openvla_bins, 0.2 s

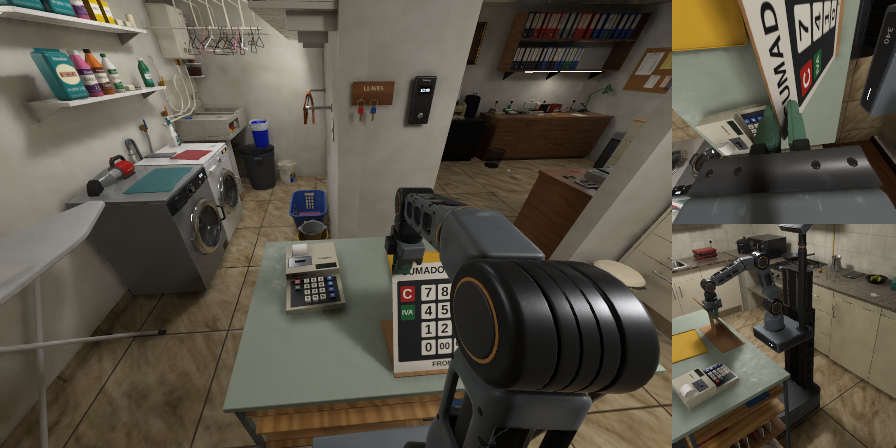R 171 112 612, 1 83 56, 7 56 -83, 12. Base. Camera 702, 0 -82 -57

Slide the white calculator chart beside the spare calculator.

100 130 127 128 128 128 1 128 128 128
